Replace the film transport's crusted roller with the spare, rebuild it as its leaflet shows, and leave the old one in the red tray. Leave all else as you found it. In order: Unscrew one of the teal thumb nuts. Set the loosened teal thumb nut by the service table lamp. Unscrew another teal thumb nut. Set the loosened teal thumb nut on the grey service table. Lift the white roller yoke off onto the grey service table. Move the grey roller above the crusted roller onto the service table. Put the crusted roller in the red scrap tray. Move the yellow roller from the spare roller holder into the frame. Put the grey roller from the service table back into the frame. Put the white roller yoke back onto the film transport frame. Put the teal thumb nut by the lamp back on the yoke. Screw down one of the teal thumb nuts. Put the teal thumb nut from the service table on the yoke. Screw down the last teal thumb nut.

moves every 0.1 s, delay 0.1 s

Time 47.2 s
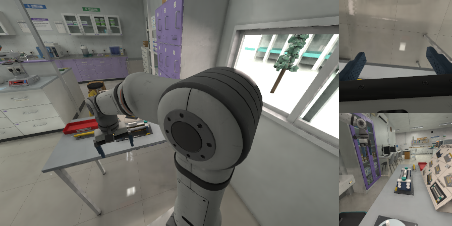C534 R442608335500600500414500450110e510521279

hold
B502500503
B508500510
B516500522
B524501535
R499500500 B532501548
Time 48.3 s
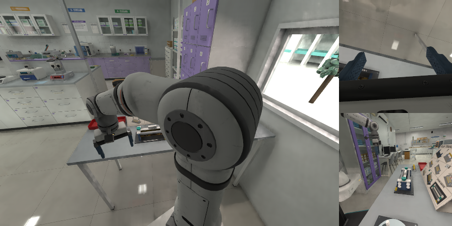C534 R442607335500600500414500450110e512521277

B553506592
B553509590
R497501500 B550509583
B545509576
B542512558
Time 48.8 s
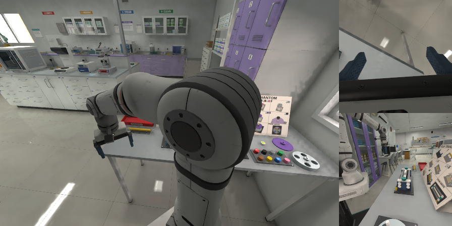C534 R442607335500600500414500450110e509521279

B536513544
B527511533
R505497498 B521514515
R499501502 B514515502
hold
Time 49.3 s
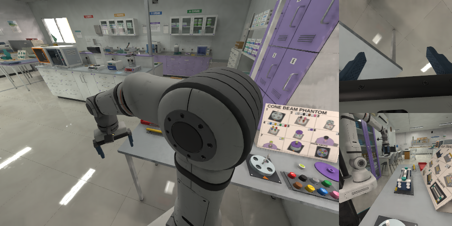C534 R443608335501600500414501450110e511521279

hold
hold
hold
hold
hold
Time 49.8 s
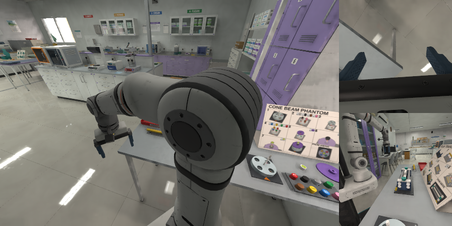C534 R443608335500600500414500450110e510521279

hold
hold
R508501504500509500470 B500500500
R517503509500519501500
R528504515500532501500
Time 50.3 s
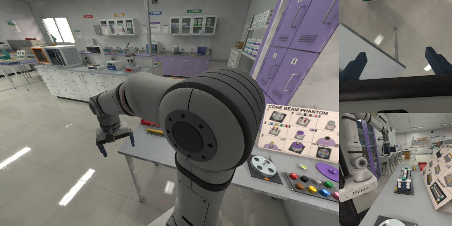C534 R445608337500600500409500458102e511521279

R535505519500542500500
R539506521500548499500
R540507522500550499500
R540507522500551500500
R540507521500551500500
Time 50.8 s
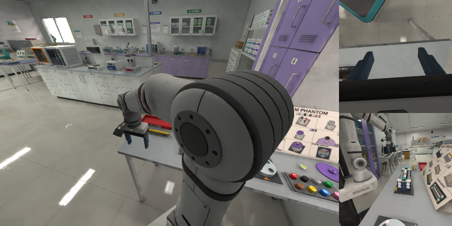C534 R466612348499600499411500545080e514521276

R540506521500550499500
R540506521500550499500
R540507522500551499500
R540507522500551499500
R540507522501551499500
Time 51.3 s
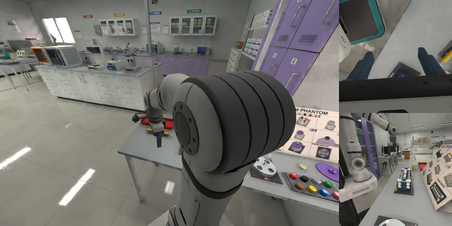C534 R487615359499600499484501599080e513521278

R540507521501551499500
R540506521500550499500
R540507522500550499500
R540507523500551499500
R540507522500551499500
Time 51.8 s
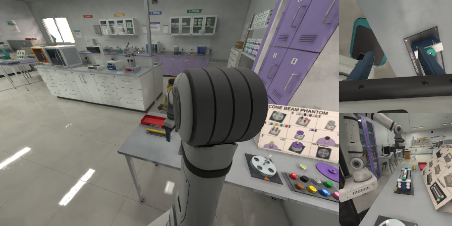C534 R506618369500600499563501577080e513521284

R540506521500548499500
R538506520501543499500
R531505517501531500500
R522504512500519500500
R512502507500509499500
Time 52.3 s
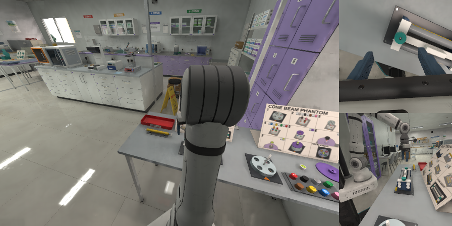C534 R525622380499600500599501512080e516523297

hold
hold
hold
R499509501500500500460
R499519502500500500460
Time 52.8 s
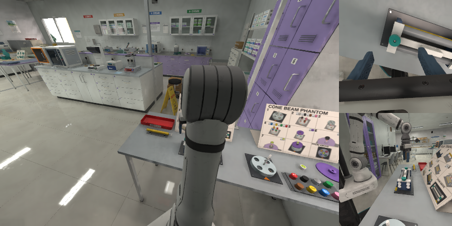C534 R526623380500600500600500510080e516523298

R499530502500499500460
R499536502500499500461
R499532501
R500524500
R500512499
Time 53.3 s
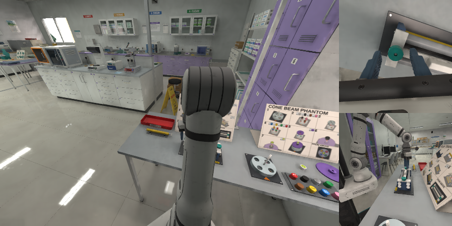C534 R526639381500600500599500510041e517525307

hold
hold
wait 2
R500500500501501500484
R500500500500502500500
R500500500500501500500
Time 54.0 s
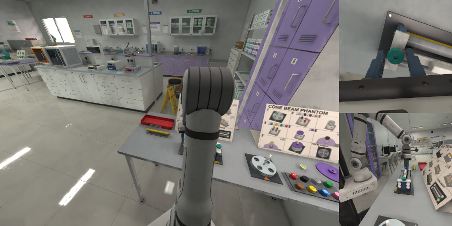C534 R526640381500600500600500509038e517526307

R500500501500495500500
R500500500500475500500
R500500500500455500500
R500500500500445500494
R500500500500444500500
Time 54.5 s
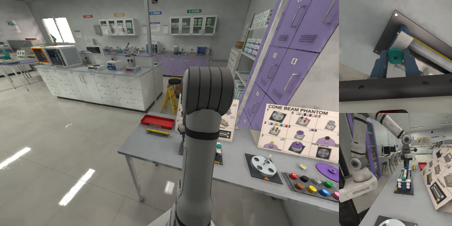C534 R526640381500600500586500551026e517526307

R500500500500444499500
R500500500500443499500
R500500500500443500500
R500500500500444500500
R500500500500444500500
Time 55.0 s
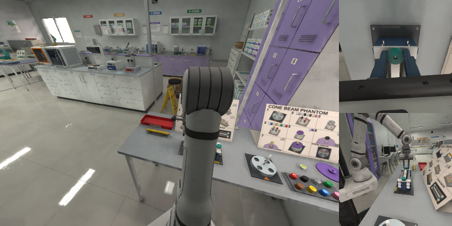C534 R526640381500600500509500600026e517526308

R500500500500443500500
R500500500500443500500
R500500500500444500500
R500500500500444500500
R500500500500443500500
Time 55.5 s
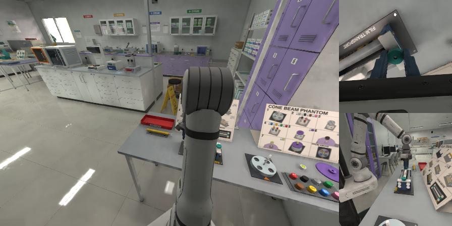C534 R526640381500600500413500550026e517526307

R500500500500443500500
R500500500500444500500
R500500500501444500500
R500500500501443500500
R500500500500443499500
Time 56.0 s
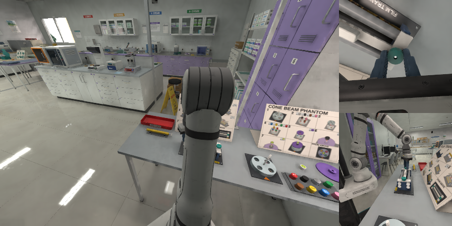C534 R526640381500600500409500459026e517526307

R500500500500443499500
R500500500500443499500
R500500500501444500500
R500500500501444500500
R500500500500443500500
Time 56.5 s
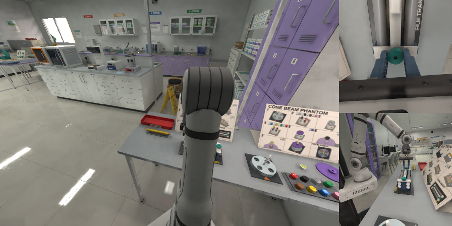C534 R526640381500600500500500400026e517526307

R500500500500443499500
R500500500501444499500
R500500500500444500500
R500500500500447500510
R500500500500466500508
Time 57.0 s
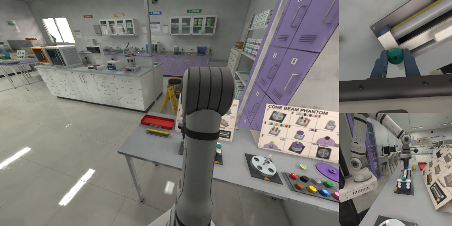C534 R526640381500600500581500441026e517525307

hold
hold
hold
R500499500500500500500
hold
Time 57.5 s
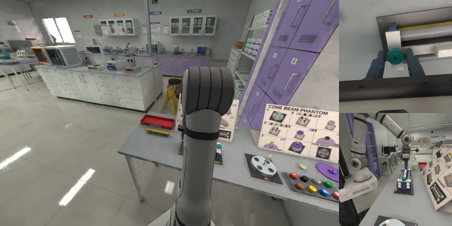C534 R526640381500600500595500468034e517525307

hold
R500500500
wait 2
R500500500500523500500
R500500500500546500500
R500500500500555500500
R500500500500555500500
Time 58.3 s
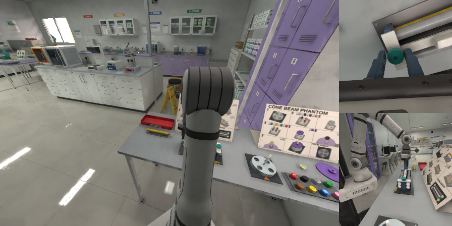C534 R526640381500600500579500439034e517525307

R500500500500555500500
R500500500500555501500
R500500500500555501500
R500500500500556500500
R500499500500556500500
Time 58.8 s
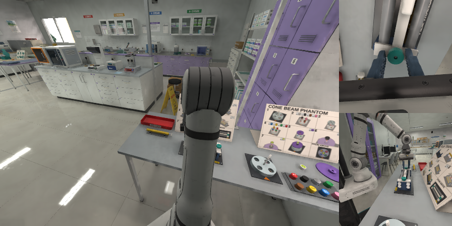C534 R526640381500600500479500402034e517525307

R500499500500555500500
R500500500500555500500
R500500500500555501500
R500500500500556501500
R500500500500556501500
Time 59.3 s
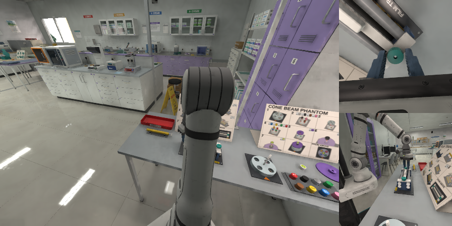C534 R526640381500600500406500467034e517525307

R500500500500555500500
R500500500500555500500
R500500499500555501500
R500500500500556501500
R500499500500556500500
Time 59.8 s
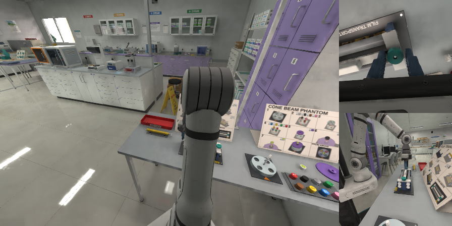C534 R526640381500600500423500563034e517525307

R500499500500555500500
R500500500500555501500
R500500500500555501500
R500500500500556500500
R500500500500556500500
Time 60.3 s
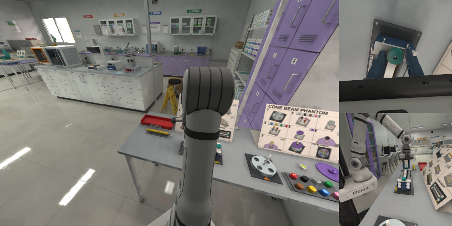C534 R526640381500600500504500600034e517525307

R500500500500555501500
R500500500500555501500
R500500500500555500500
R500500500500553500488
R500500500500539500500
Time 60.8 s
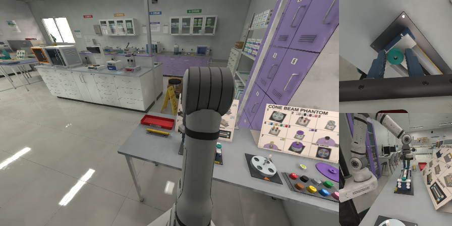C534 R526640381500600500592500540034e517526307

R501499500500519500500
R500499499500487500500
R500499499500459500500
R500499499500446499494
R500499499500443499500
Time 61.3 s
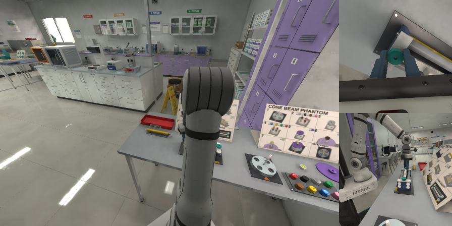C534 R526640381500600500591500541027e517525307

R501499500500443499500
R501499500500443500500
R501499500500443500500
R501499500500443499500
R501499500500444499500
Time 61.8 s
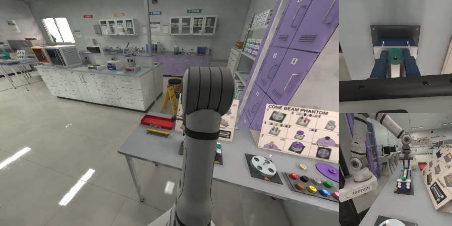C534 R526640381500600500499500600027e517526307

R501499500500444500500
R501499500500443500500
R501499500501443500500
R501499501501444499500
R501499501501444499500
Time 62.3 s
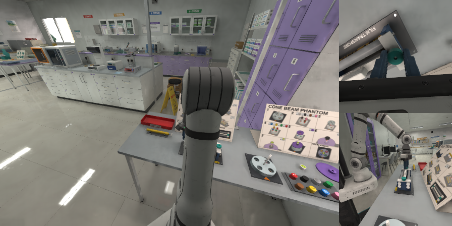C534 R526640381500600500419500558027e517525307

R500499501500443499500
R500499501500443499500
R500499501500443500500
R500499501500444500500
R500499501501444500500
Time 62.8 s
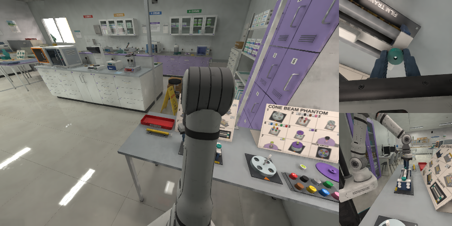C534 R526640381500600500409500459027e517526307

R500499501501443500500
R500499500501443499500
R500499500501443499500
R500499500500444499500
R500499500500444500500
